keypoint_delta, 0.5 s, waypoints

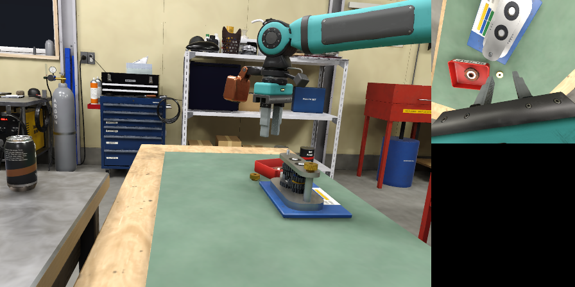R 146 137 834, 0 100 0, -66 0 -75, 40. Camera 1098, 1 21 98, 100 -5 0

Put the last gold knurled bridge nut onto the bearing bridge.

R479582553456499514542500484
